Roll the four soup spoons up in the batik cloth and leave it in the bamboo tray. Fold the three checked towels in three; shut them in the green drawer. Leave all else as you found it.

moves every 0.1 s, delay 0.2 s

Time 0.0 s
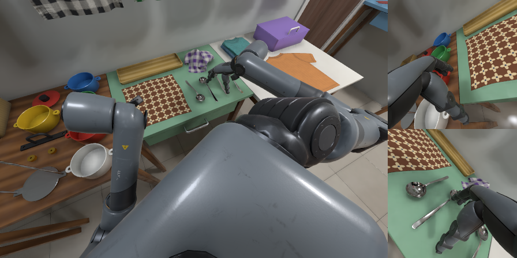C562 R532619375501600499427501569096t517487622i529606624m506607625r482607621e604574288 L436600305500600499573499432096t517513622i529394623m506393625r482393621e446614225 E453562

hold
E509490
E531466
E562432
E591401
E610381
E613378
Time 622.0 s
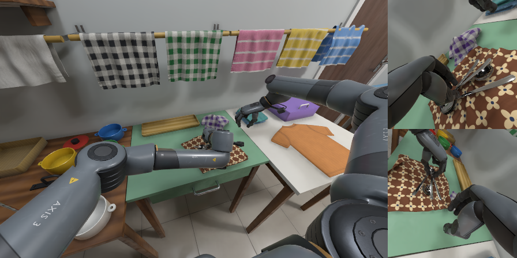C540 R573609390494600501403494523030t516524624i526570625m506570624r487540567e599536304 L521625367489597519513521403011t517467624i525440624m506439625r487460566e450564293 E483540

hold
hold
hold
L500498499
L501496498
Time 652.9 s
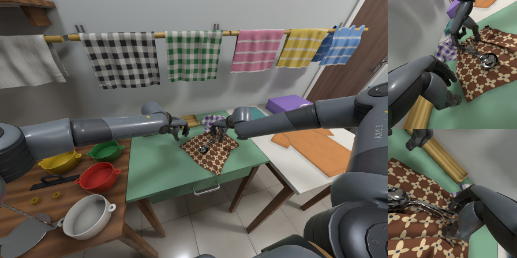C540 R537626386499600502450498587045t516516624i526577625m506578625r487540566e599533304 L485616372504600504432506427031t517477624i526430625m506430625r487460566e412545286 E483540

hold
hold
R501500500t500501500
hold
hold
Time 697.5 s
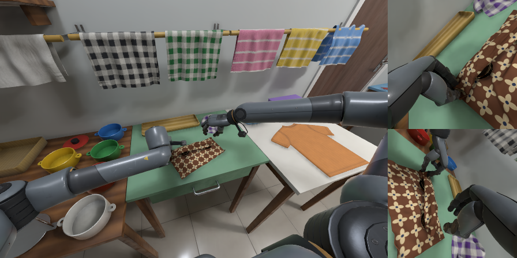C540 R525610375486595527406479527028t517525624i526569625m506569624r487540566e605531296 L470628354501600494515494401007t517466624i524443625m506441625r487460567e402576274 E483540

Lt500496500m500505500
Lt500495500m500505500
Lt500493500m500505500
Lt500492499
Li500504499m500502499
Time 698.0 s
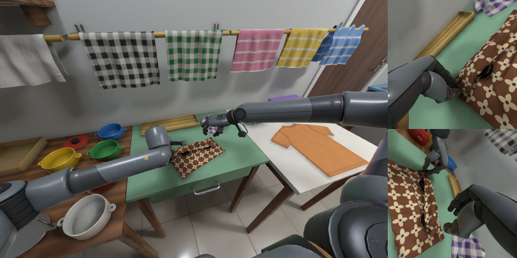C540 R525610375486595527406479527028t517525624i526569625m506569624r487540566e605531296 L470628354501600494515494401000t517463624i524449625m506449625r487460567e402576274 E483540

Lt501487495i499509497m500505497r500500498
Lt502482493i499511496m500508496r500500497
L500499500t502485494i499509497m500505497
L500499501t501492497i500503499m500499499r500501500
L500499502t501499499i501494501m500492501r500500502
L500499502t501504499i501493500m500489501
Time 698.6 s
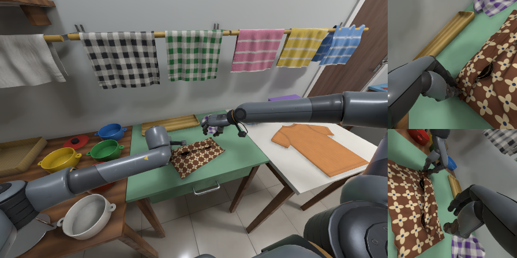C540 R525610375486595527406479527028t517525624i526569625m506569624r487540566e605531296 L470628354501600494515494401000t516461624i524449625m506454624r487460564e402576274 E483540

L502499502t501501500m500493501
L505498502t500507500i501488499m500492500
L507499502t500511500i501487500m500489500
L509500502i501491500m500490500
L507501500t500502500i500501500m500498500
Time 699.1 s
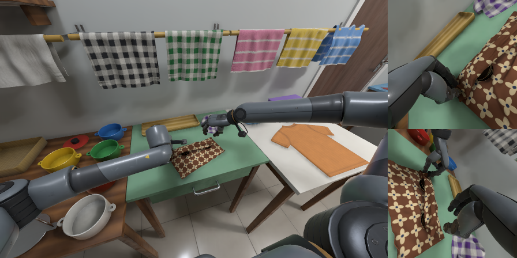C540 R525610375486595527406479527028t517525624i526569625m506569624r487540566e606531296 L471628355501600494515494401006t517464624i525441625m506442625r487460566e403576275 E483540

L503500498i500502500m500501500e500497501
L500500497t500495499i500502499
L500499497t501489498i500504499m500504499r500500498
L500500497t501485496i499507498m500506498r500500497
L500500497t501486496i499507498m500506497r500500497
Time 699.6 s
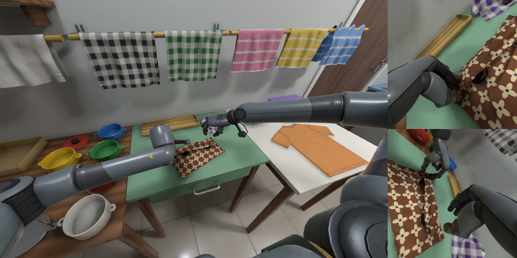C540 R525610375486595527406479527028t517525624i526569625m506569624r487540566e605531296 L473628355501600495515494401018t517470624i525435625m506435625r487460566e405575276 E483540

L500500497t501491497i500505499m500505498r500500497
L500500497i500503499r500500497
L500500498t501495498i500504499r500500497
L500500499m500501500r500500497
Lt501495498i500505499m500501500
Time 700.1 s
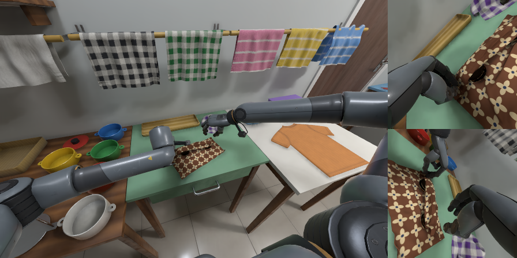C540 R525610375486595527406479527028t517525624i526569625m506569624r487540566e605531296 L474628353501600494515494401000t518457620i525441623m506443622r487460562e404575276 E483540

Lm500502500r500499498
Lt501494498r500499498
hold
Lt501493498i500505499r500499499
hold
Li500506498m500502499r500499499
Lt501492497m500503499
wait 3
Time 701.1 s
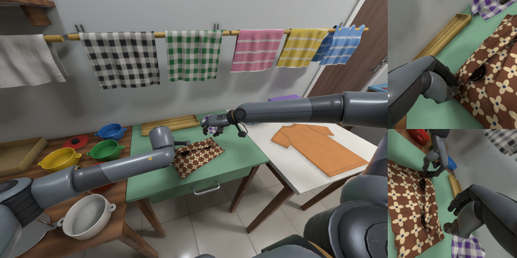C540 R525610375486595527406479527028t517525624i526569625m506569624r487540566e605531296 L474628353501600494515494401000t518456621i525442624m506445622r486457556e404575276 E483540

hold
L500497500
L500494500t501489495i499508497m500504498
L499491500501500500500t501488495i499509497
L498489500502500500500
L498488500504500501500m500504498
L498488500506500501500t502488495m500505498
L499491500505500501500
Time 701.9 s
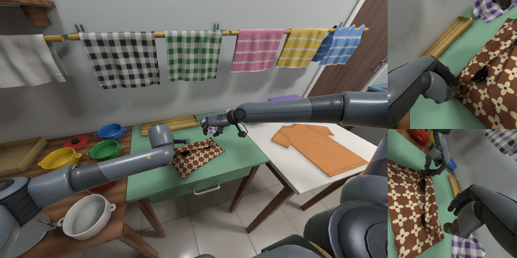C540 R525610374486595527406479527028t517525624i526569625m506569624r487540566e605531296 L473624353501600496515496401000t517456621i525442624m506445622r486457556e403574276 E483540

L499495500503500500500
L499498500t502487495
hold
Li499510497
hold
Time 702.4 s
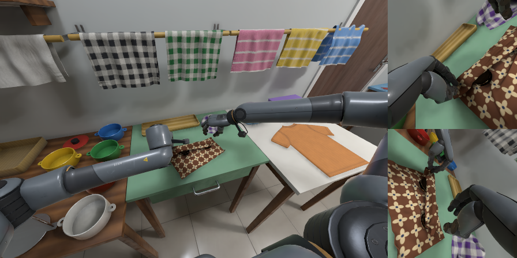C540 R525610375486595527406479527028t517525624i526569625m506569624r487540566e605531296 L472620354500600503515503401000t517456621i525442624m506446622r486457556e402574275 E483540

Lm500505498
hold
Lt502486494
hold
Li499511496
Lm500505497
hold
hold
hold
hold
Lm500505498
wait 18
L500498500502503501500
L499496501504506503500
L499495501507509504500
L498493501509511504500
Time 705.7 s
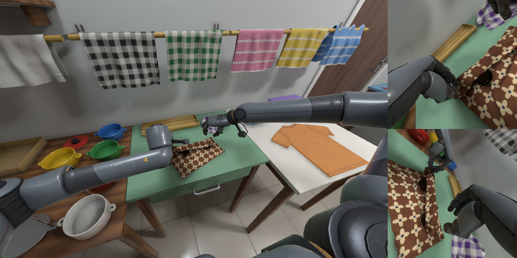C540 R525610374486595527406479527028t517525624i526569625m506569624r487540566e605531296 L472620354499600504514504401000t517456621i525442625m506446623r486457556e401574274 E483540

L498493500509512504500
L498493500509512505500e489494492
L499494500509512506500e490495492
L499494500509512506500e491496492
L499495499509511506500e491496492
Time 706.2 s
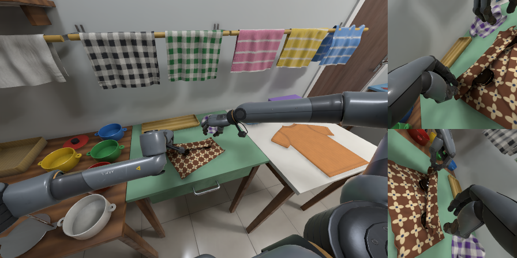C540 R525610375486595527406479527028t517525624i526569625m506569624r487540566e606531296 L471616355493598520493520402000t517456621i525442625m506446623r486457556e397572271 E483540

L499495499509511507500
L498495500508510507500
L499496499507509505500
L499497499506507504500
L500498499504505503500
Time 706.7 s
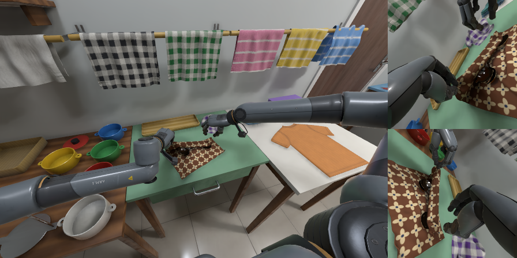C540 R525610374486595527406479527028t517525624i526569625m506569624r487540566e605531296 L471613355487592538469533411000t517456621i525442625m506446623r486457556e392570267 E483540

L500499500
hold
hold
hold
hold
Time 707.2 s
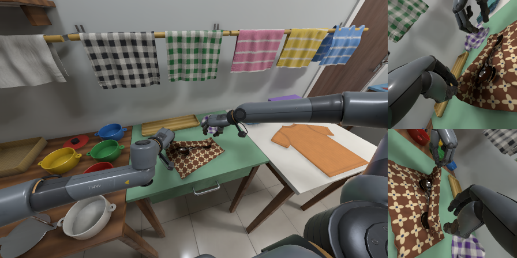C540 R525610374486595527406479527028t517525624i526569625m506569624r487540566e605531296 L470612355486588545461537415000t517456621i525442625m506446623r486457556e391570265 E483540

hold
hold
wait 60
L501501497501501501500
L503502494503502502500
L504504491505503503500
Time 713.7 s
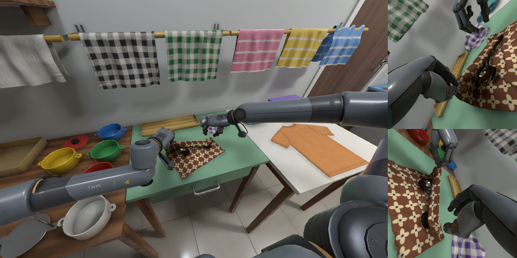C540 R525610374486595527406479527028t517525624i526569625m506569624r487540566e605531296 L470612355486588545461537416000t517456621i525442625m506446623r486457556e391570265 E483540

L505506489505504504500
L505508489505504504500
L505509490505504504500
L505510491505503504500
L505510491505503503500
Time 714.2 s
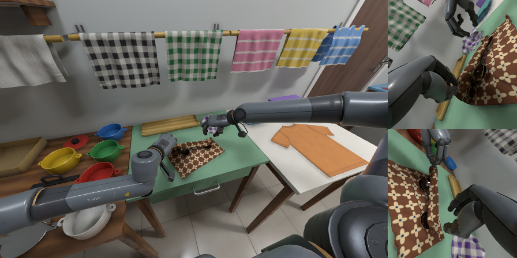C540 R525610375486595527406479527028t517525624i526569625m506569624r487540566e605531296 L473615350484583553453541422000t517456621i525442625m506446623r486457556e390573263 E483540

L504511492504503503500
L504511492504503503500e501505498
L504512493503503503500
L504512494502503503500
L503512495502503504500
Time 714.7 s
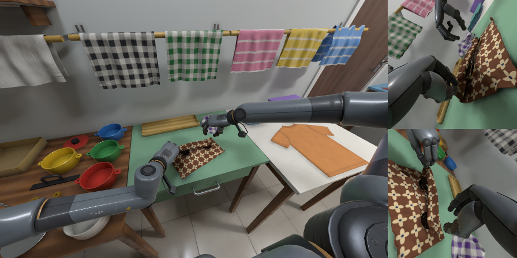C540 R525610375486595527406479527028t517525624i526569625m506569624r487540566e605531296 L475621346482577561446544428000t517456621i525442625m506446623r486457556e391578261 E483540

L501510497501503503500
L500508498500502502500
L500505499500502501500
L501503499
hold
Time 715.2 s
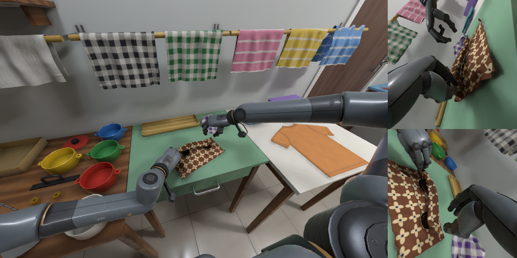C540 R525610374486595527406479527028t517525624i526569625m506569624r487540566e605531296 L476626344481575563441543432000t517456621i525442625m506446623r486457556e391580260 E483540

hold
hold
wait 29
R498499500498504499500t500499500i500501500m500501500
R495498501496507499500t500497500i500502500m500503500
R490497501494511498500t500496500i500503500m500504500
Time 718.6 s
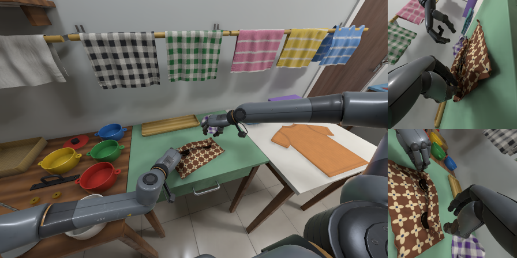C540 R525610375486595527406479527028t517525624i526569625m506569624r487540566e605531296 L476626344481575563440543432000t517456621i525442625m506446623r486457556e391580260 E483540

R487497501492513498500t500498500m500502500
R485497500492514498500t500496500i500504500m500503500
R485498500492515498500t500498500i500502500m500502500e492501509
R484498500492516498500t500495500i500504500m500505500
R483499500492516499500t500498500i500502500m500502500
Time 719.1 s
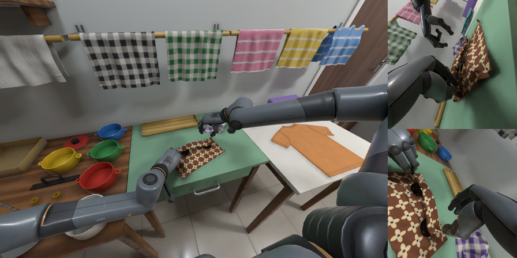C540 R520609375494598517413487548035t517521624i526573625m506573624r487540566e601527299 L476627344481575563440543432000t517456621i525442625m506446623r486457556e391580260 E483540

R482499500492516499500t500495500i500505500m500505500
R482500499491515498500t500498500i500502500m500501500
R481502498492515497500t500496500i500503500m500503500
R480505498493514495500i500502500
R480508497493513495500 L500500500501500500500
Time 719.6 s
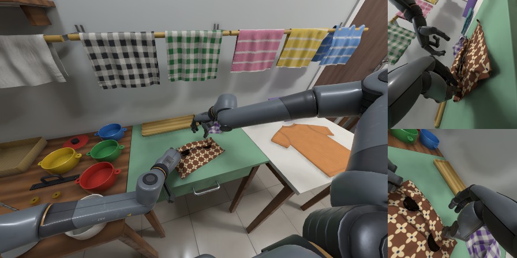C540 R511608374500600502431498572046t517516624i526578625m506578625r487540566e594527306 L476626344481575563440543432000t517456621i525442625m506446623r486457556e391580260 E483540

R481510497494512496500
R485509497496509497500
R490506498497506497500
R496503499
R499501500
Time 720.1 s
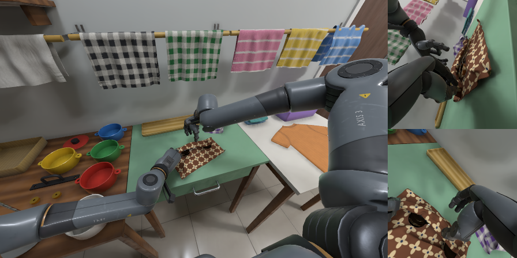C540 R501612373506599489450512586050t517513624i527580625m506580625r487540566e583528314 L476626344481574564440543432000t517456621i525442625m506446623r486457556e391581260 E483540

hold
hold
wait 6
R501501500
R503503500
R505506500499500500500
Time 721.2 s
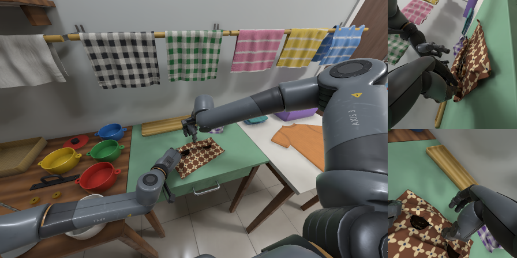C540 R500613373507599488452514587050t517513624i527580625m506580625r487540566e581528315 L476626344481574564440543432000t517456621i525442625m506446623r486457556e391581260 E483540

R505507501498500499500
R505507500
R505507498499500499500e499499500
R504508497
R503508496499500500500
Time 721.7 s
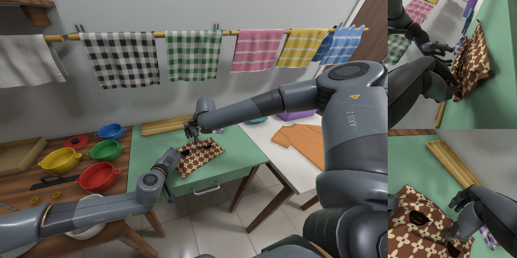C540 R503617372508599486452516586050t517513624i527580625m506580625r487540566e581529315 L476626344481574564440543432000t517456621i525442625m506446623r486457556e391581260 E483540

R504507495
R504505494
R504502492
R504500491
R504499490
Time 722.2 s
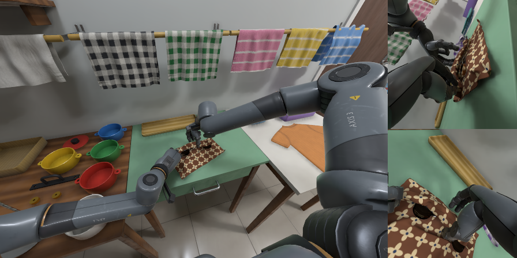C540 R504620370508598485452517586050t517513624i527580625m506580625r487540566e582529315 L476626344481574564440543432000t517456621i525442625m506446623r486457556e391581260 E483540

R504499491
R504500491
R504500491
R504499491
R504499491
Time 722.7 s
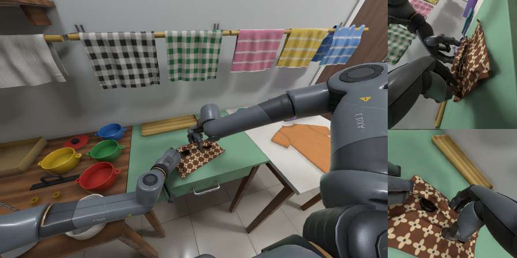C540 R507620365508598485452517586050t517513624i527580625m506580625r487540566e586529313 L476626344481574564440543432000t517456621i525442625m506446623r486457556e391581260 E483540

R504499490
R505500491
R504501491
R504502491
R504503492
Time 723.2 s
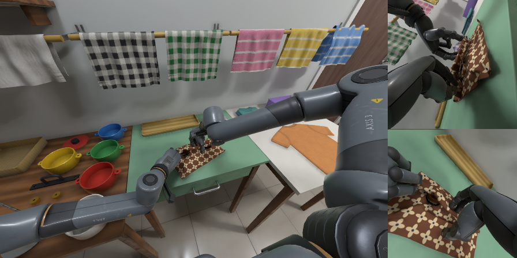C540 R509620360508598485452517586050t517513624i527580625m506580625r487540566e590529310 L476626344481574564440543432000t517456621i525441625m506446623r486457556e391581260 E483540

R503503494
R503503495
R502502497e500498499
hold
hold
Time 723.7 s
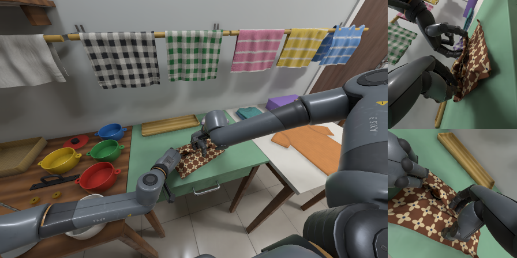C540 R511622356508598485452518586050t517513624i527580625m506580625r487540566e592530309 L476626344481574564440543432000t517456621i525441625m506446623r486457556e391581260 E483540

hold
hold
hold
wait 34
R501501498
R501502497
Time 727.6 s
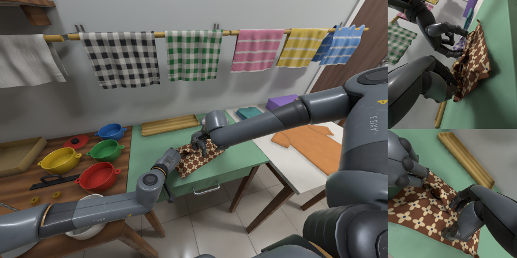C540 R511622356508598485452518586050t517513624i527580625m506580625r487540566e592529309 L476626344481574564440543432000t517456621i525441625m506446623r486457556e391580260 E483540

R502504495
R503504494
R504504494
R503504494
R503505493
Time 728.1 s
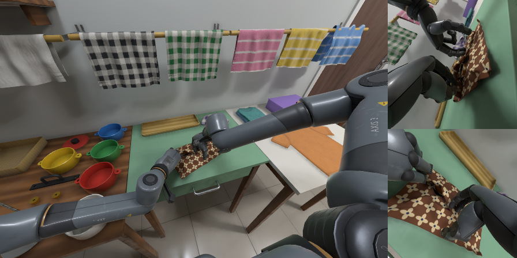C540 R512623354508598485452518586050t517513624i527580625m506580625r487540566e593530308 L476626344481574564440543432000t517456621i525441625m506446623r486457556e391580260 E483540

R504504493
R504503493
R503503493
R503503493
R504502493
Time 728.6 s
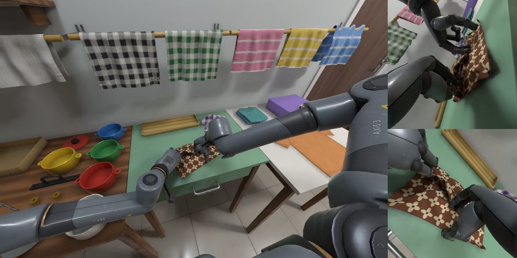C540 R513626350508598485452518586050t517513624i527580625m506580625r487540566e595531307 L476626344481574564440543432000t517456621i525441625m506446623r486457556e391580260 E483540

R504501493
R503501494
R503501495
R502500497
hold
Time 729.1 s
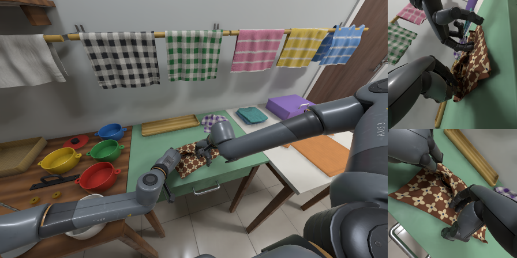C540 R515627347508598485452518586050t517513624i527580625m506580625r487540566e597532305 L476626344481574564440543432000t517456621i525441625m506446623r486457556e391580260 E483540

hold
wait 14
R501494498
R502486498
R503477502
R504473507
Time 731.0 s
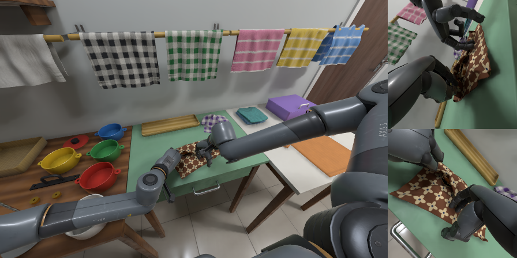C540 R516626346508598484452518586050t517513624i527580625m506580625r487540566e599532304 L476626344481574564440543432000t517456621i525441625m506446623r486457556e391580260 E483540

R503474514e501488494
R503478521e497489498
R503484527e494492502
R503489530
R503493531
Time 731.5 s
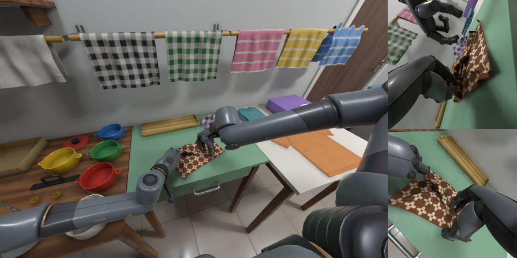C540 R517613352508598484452517586050t517513624i527580625m506580625r487540566e600527300 L476626344481574564440543432000t517456621i525441625m506446623r486457556e391581260 E483540

R503497531
R503499530
R502500526
R501499520
R501499513
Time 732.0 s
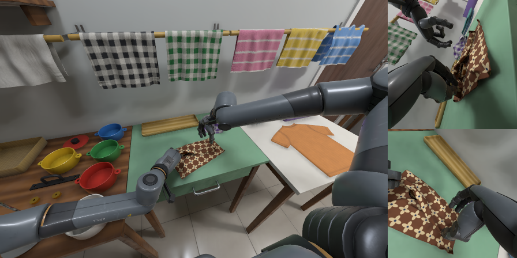C540 R519609368508598484452518586050t517513624i527580625m506580625r487540566e595525304 L476626344481574564440543432000t517456621i525441625m506446623r486457556e391580260 E483540

R501500506
hold
R500500500
hold
hold
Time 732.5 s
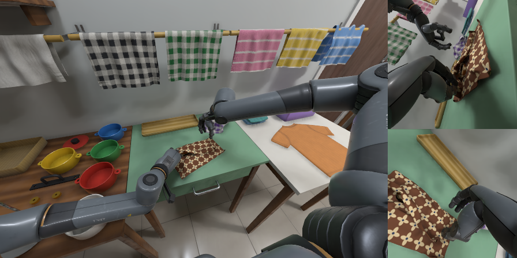C540 R520609374508598484452518586050t517513624i527580625m506580625r487540566e593526306 L476626344481574564440543432000t517456621i525441625m506446623r486457556e391581260 E483540

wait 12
L500501499
L501502497i499511496
L501503497t501492497i499508497m500502499r500501502
L501502497t500503501i500503499m500498501r500501505
Lt499515502i501494500m500489502r500502509
L500501498t499511502i500499500m500494502r500501508
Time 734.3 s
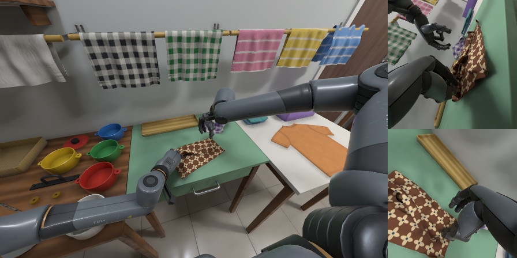C540 R520609374508598484452518586050t517513624i527580625m506580625r487540566e593526306 L476627343481574564440543432000t518456621i525441625m506446623r487458557e391581260 E483540

L500500496t499513501i501493500m500492501r500501505
L500497493t500509501i501493500m500493500
L500494491
L500493492m500497500e498494500
L501495495t500501500
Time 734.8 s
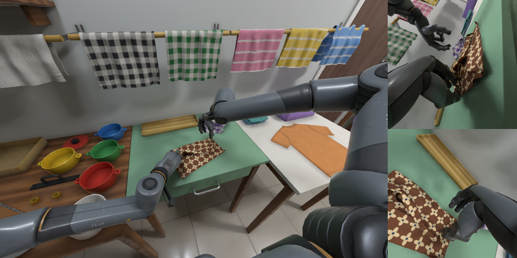C540 R520609374508598484452518586050t517513624i527580625m506580625r487540566e593526306 L477627341481574564440543432023t517473624i525434625m506433625r487460566e391581259 E483540

hold
hold
hold
hold
L500495500497498499500t500501500m500499500
L499490500494497497500t500502500i500498500m500498500
